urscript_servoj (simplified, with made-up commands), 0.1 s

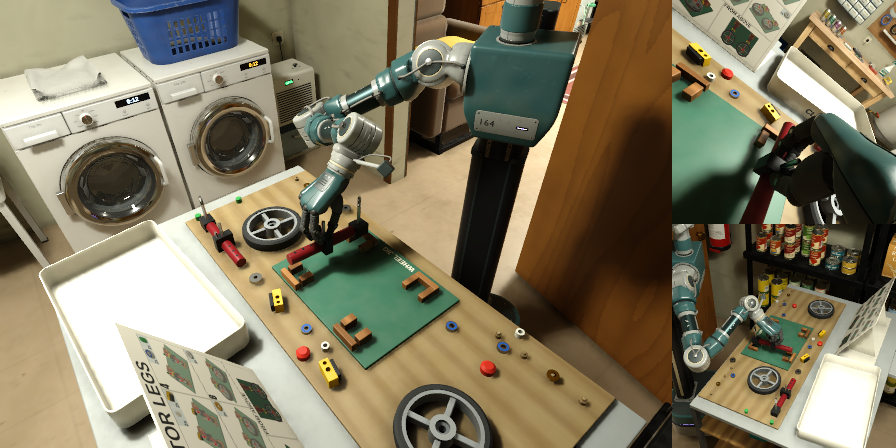R joints 26 58 -25 132 30 -98 66, 472 -257 99, 7 -2 -100, 91 -41 7, 14, tips 15 33 124, 24 62 125, 5 62 125, -10 42 56, -22 42 51. Torso joints 685. Base. Camera 1060 118 703, -67 -39 -64, -47 88 -5
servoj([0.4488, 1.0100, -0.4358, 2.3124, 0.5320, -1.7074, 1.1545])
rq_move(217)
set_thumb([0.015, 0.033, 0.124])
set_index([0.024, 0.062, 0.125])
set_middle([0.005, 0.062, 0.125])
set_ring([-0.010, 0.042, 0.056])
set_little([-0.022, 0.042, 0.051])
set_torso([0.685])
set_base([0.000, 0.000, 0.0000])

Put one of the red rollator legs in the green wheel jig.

servoj([0.4345, 1.0037, -0.4446, 2.3055, 0.5133, -1.6924, 1.1587])
rq_move(254)
set_thumb([0.018, 0.058, 0.114])
set_index([0.022, 0.048, 0.120])
set_middle([0.005, 0.049, 0.120])
set_ring([-0.011, 0.042, 0.057])
set_base([0.000, 0.000, -0.0003])
